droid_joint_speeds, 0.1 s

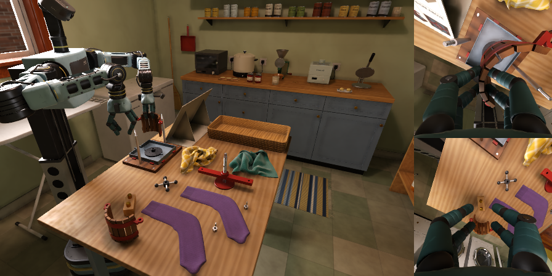R joints 87 86 -78 128 95 -97 40, 363 -326 328, 0 1 -100, 100 4 0, 30, tips 19 -23 131, 19 23 131, -19 22 131, -19 -23 131. L joints 85 27 -94 107 -96 85 -10, 405 41 234, -1 1 -100, -1 -100 -1, 2, tips 19 9 130, 19 -9 131, -19 -8 131, -19 11 130. Torso joints 860. Base. Camera 620 -1176 725, 7 88 -47, 100 -8 0

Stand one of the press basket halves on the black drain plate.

[0.00, 0.00, 0.00, 0.00, 0.00, 0.00, 0.00, 0.74, 0.000, 0.000, 0.000, 0.000, 0.000, 0.000, 0.000, 0.000, 0.000, 0.000, 0.000, 0.000, 0.00, 0.00, 0.00, 0.00, 0.00, 0.00, 0.00, 1.00, 0.000, 0.000, 0.000, 0.000, 0.000, 0.000, 0.000, 0.000, 0.000, 0.000, 0.000, 0.000, 0.000, -0.004, -0.069, 0.19]
